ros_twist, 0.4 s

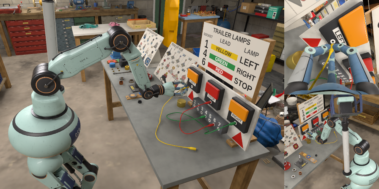R 670 269 957, 94 34 -8, 34 -80 49, 7, tips 0 -12 146, 10 6 146, -10 6 146. Base. Camera 430 -835 1545, -2 87 -50, 100 2 1

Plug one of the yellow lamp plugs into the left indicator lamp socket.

twist: {linear: {x: 0.024, y: 0.007, z: 0.001}, angular: {x: -0.10, y: 0.26, z: 0.02}}
gripper: {position: 0.010}
thumb: {thumb_x: 0.000, thumb_y: 0.006, thumb_z: -0.003}
index: {index_x: -0.006, index_y: -0.003, index_z: -0.006}
middle: {middle_x: 0.006, middle_y: -0.005, middle_z: -0.006}
cmd_vel: {linear: {x: 0.000, y: 0.000}, angular: {z: 0.000}}
